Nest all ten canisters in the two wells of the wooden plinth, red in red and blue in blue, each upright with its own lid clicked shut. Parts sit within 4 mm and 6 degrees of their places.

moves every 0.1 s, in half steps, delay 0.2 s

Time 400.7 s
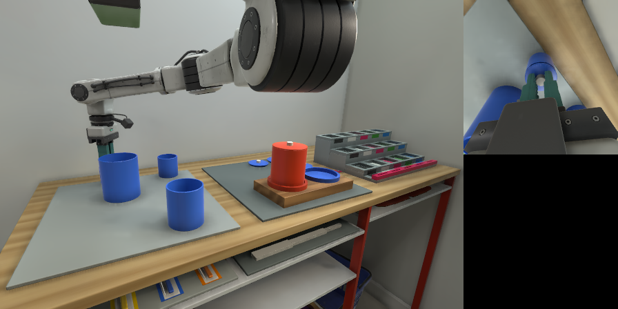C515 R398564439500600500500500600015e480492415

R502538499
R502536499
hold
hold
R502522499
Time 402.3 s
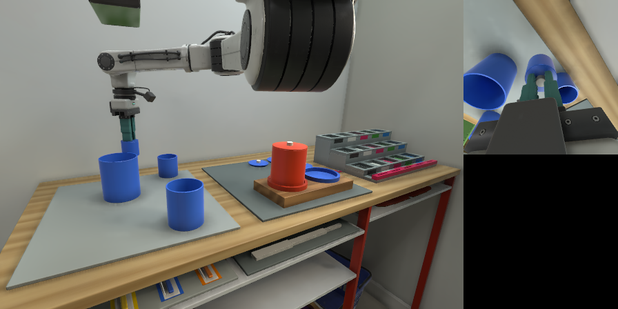C515 R420542449500600500504500600015e502479422

R586498536500504500500e573492504
R577500531e559494502
R556502522499504498500
R534504513
R515502506
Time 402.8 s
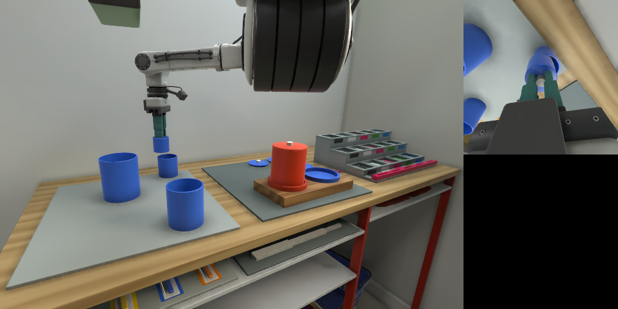C515 R440542457500600500508500600015e518478423

hold
hold
hold
R499510498
R500524498
R500544500
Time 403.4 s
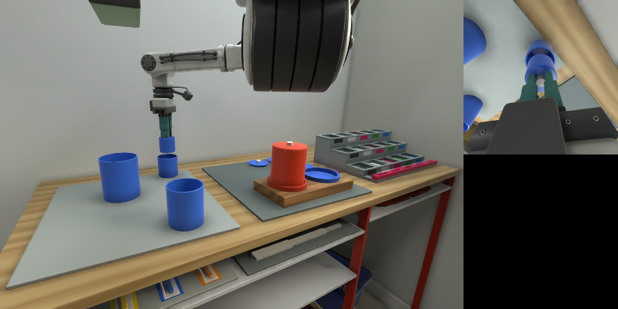C515 R443543458500600500509500600015e521479423

R500558500
R498564500e501532502
R500560500e500526500
R500548500
R500536500
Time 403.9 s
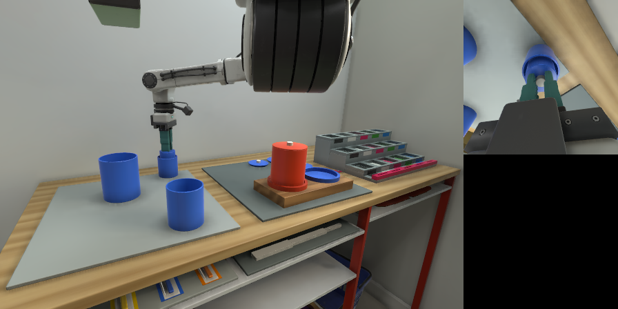C515 R442558458500600500509500600015e520487423

R500524500
R500514498
R500506500
R500502500502500500510
R500502500500500500504
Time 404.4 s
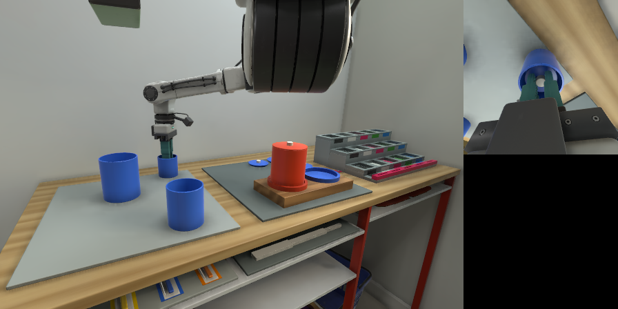C515 R442564458500600500508500600015e520491423

hold
hold
hold
hold
hold
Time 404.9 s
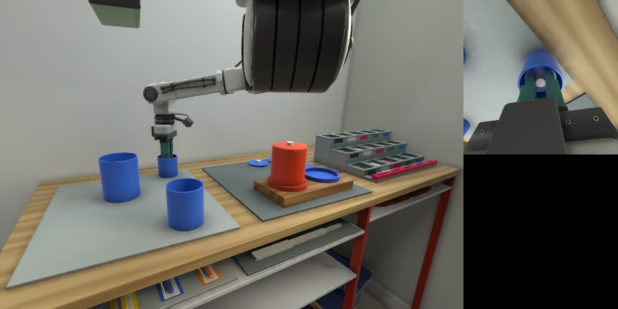C515 R442564458500600500508500600019e520491423

hold
R500484500
R504470499
R516454502
R532450506500500500513
R563460513e555472495
R592480521500502500500e577478490
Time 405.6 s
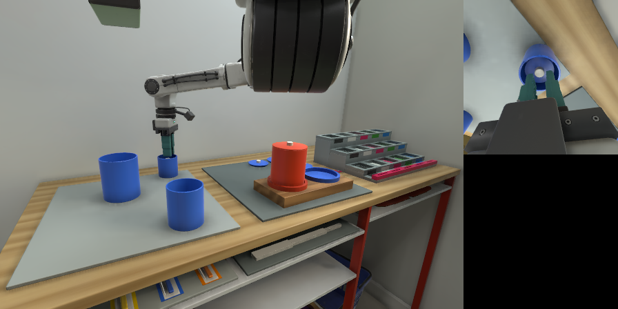C515 R446556459500600500509500600019e523487423

R607496525e591490483
R610502523500502500500e585498482
R610506523e580498479
R612508524500502500500e576498476
R610510523
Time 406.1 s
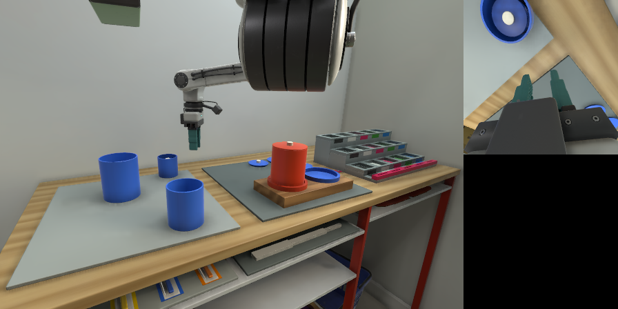C515 R472554465500600500510500600032e545484419

R610510523500502500500
R608512523e563504470
R610512523500502500500e559502469
R609512525e550504473
R610514523500502500500e546508474
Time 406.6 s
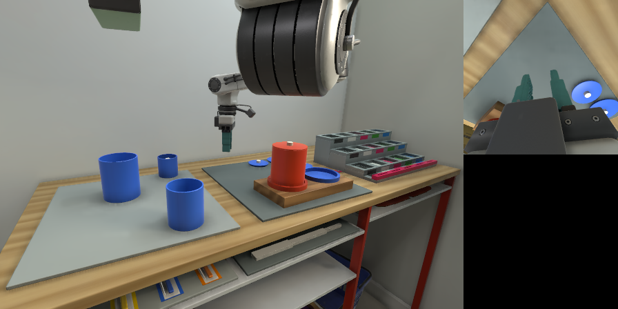C515 R501557471500600500511500599032e562485411

R610514523e541510475
R610512523500502500500e539510475
R609510525e532508477
R609510525500502498500e526506480
R610512523500504498500
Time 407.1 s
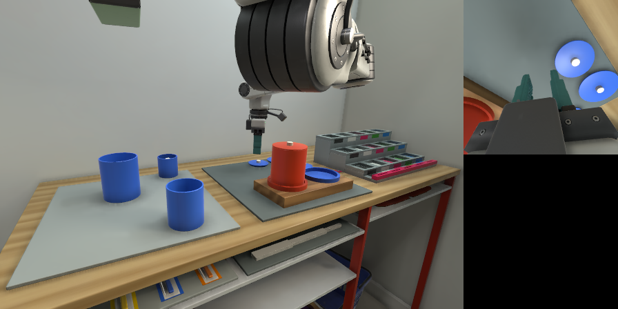C515 R530561478499600500513500599032e573487404

R608512523
R608512523e510510492
R608514523e506512493
R604514522500502500500e498514500
R592516519e490516506
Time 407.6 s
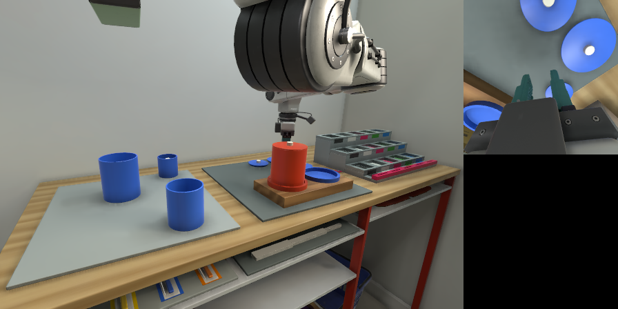C515 R559564484500600500514500599032e577490401

R566510514
R541510508502502499500
R517504504
R506500501
hold
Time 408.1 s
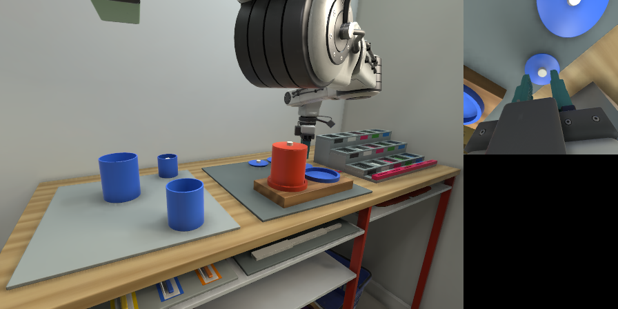C515 R575567487500600500516500599032e576494402

hold
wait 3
R498498500 B500499500
R494498499 B500497500
R492500498 B500496500
R490500498 B500495500
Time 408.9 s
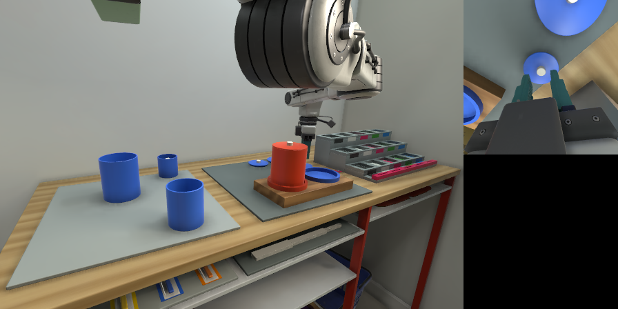C515 R575567488500600500516500599032e576493402

R487500495 B500494500
R485498494 B499492500
R483498494 B499491500
R481498493 B500490500
R479500493 B500489500
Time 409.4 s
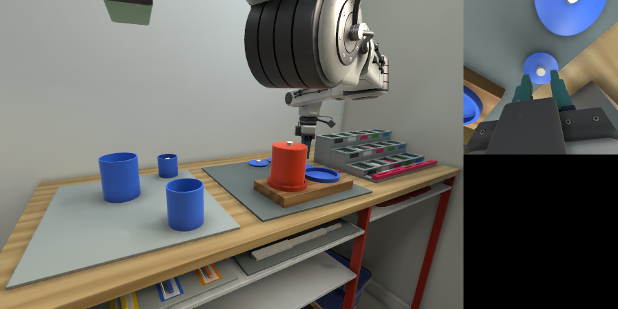C515 R575567488500600501516500599032e581493403

R477500492 B500488500
R474500489 B499488500
R471500491 B499487500
R471498491 B500486500
R473500491e502492500 B500485500
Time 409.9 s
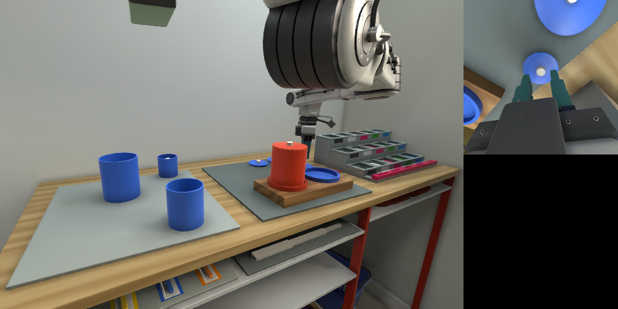C515 R575567487500600501516499599032e589493403

R469500490 B499484500
R470498488 B499484500
R468498488 B499484500
R467500490 B500484500
R468500488 B500483500
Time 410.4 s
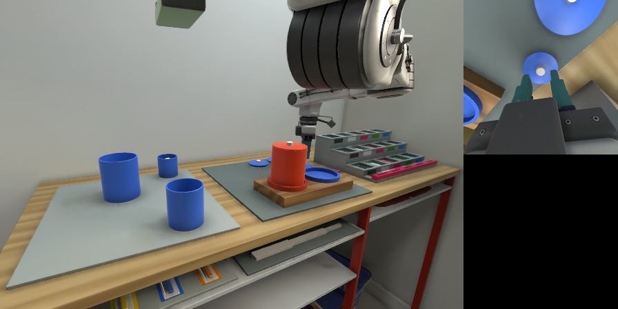C515 R575567488500600501516499599032e598492406

R467500490 B499483500
R468498488 B499484500
R468498488e497492505 B499484500
R467500490 B500484500
R469498490 B500484500
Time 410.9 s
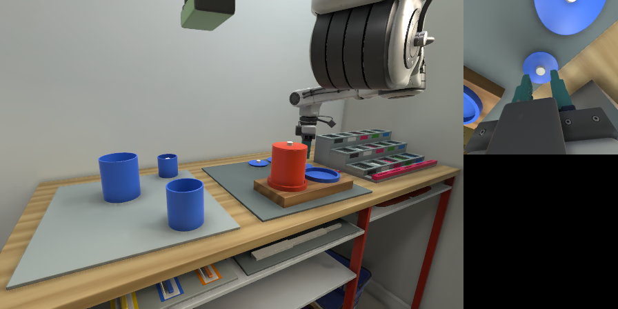C515 R575567488500600500516500599032e606492409

R469500490 B499485500
R471498491 B499486500
R474500489 B499486500
R475500492 B500487500
R477500492 B500488500
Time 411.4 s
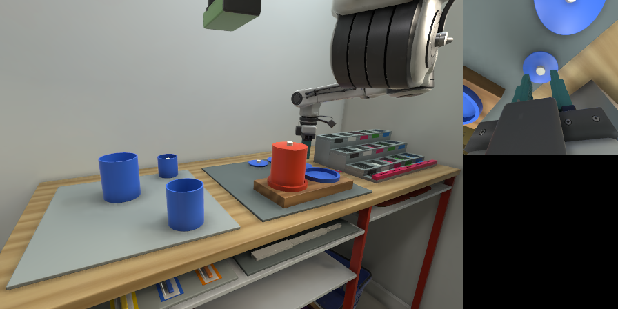C515 R575567488500600501516499599032e614492412

R475500492 B500489500
R479500493 B499490500
R481498493 B499491500
R485498494e497492503 B500492500
R487500495 B500493500
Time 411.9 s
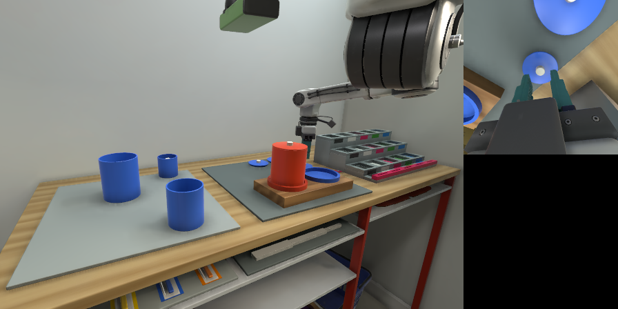C515 R575567488500600500516500599032e618492414

R489500495 B500494500
R491498496 B500496500
B500497500
R496498499
hold
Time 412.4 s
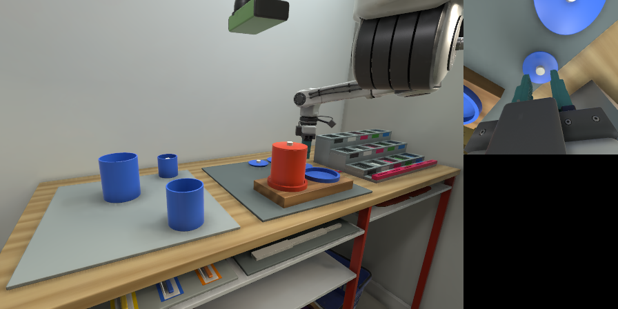C515 R575567488500600500516500599032e620491416

hold
R500512500
R499524498
R499532498
R500532500500500500468
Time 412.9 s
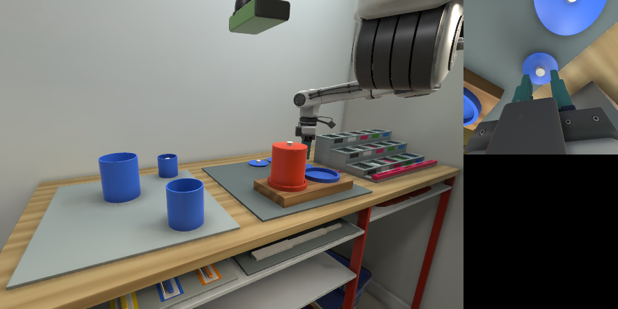C515 R575570488500600500516500599032e620493416

R500526500
R500516500
hold
hold
hold
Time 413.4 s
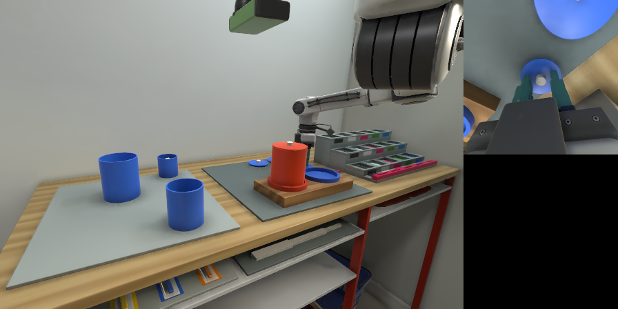C515 R575575488500600500516500599023e619496416

hold
hold
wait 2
R500486498
R497470497
R483446496e501466502
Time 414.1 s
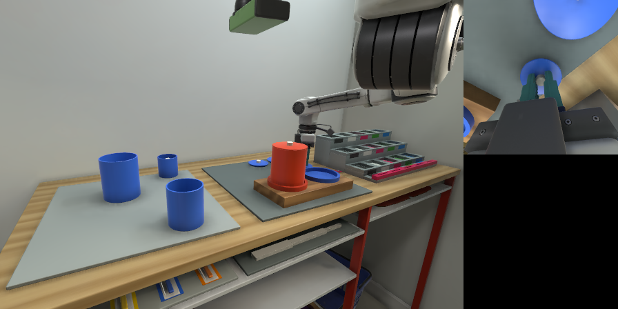C515 R575574488500600500516500599015e620496416

R465432493e493458511
R435436486e484462515
R410452480e471470524
R396466478
R393478475
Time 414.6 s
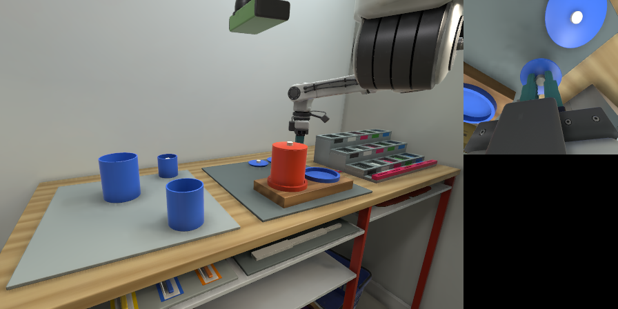C515 R562560485500600501516499599015e617487419

R392476477
R391484475e442490535
R391490475e438490534
R391490475e432498535
R390492477e428502532
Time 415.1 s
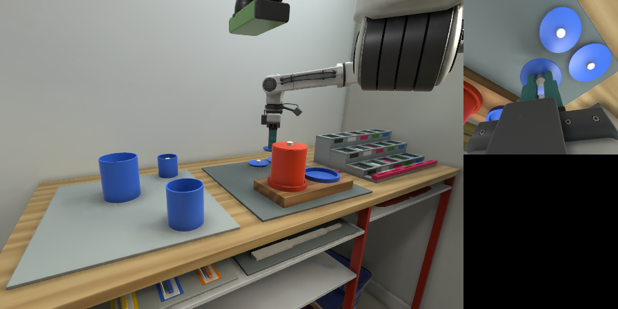C515 R534555478500600500516500599015e603485428

R390492477
R390492477e421500528
R391492475
R390490477
R391492475
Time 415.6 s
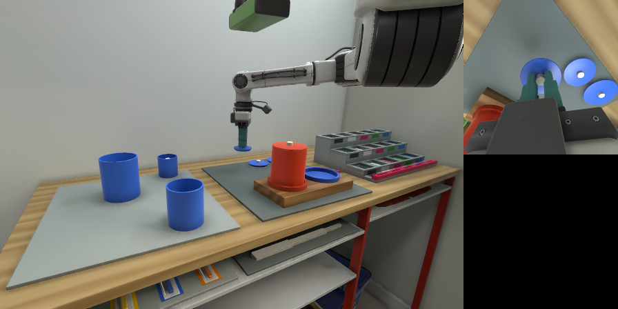C515 R505553472500600500516500599015e582485435

R391492475
R390492477
R390490477
R393492475
R391492475
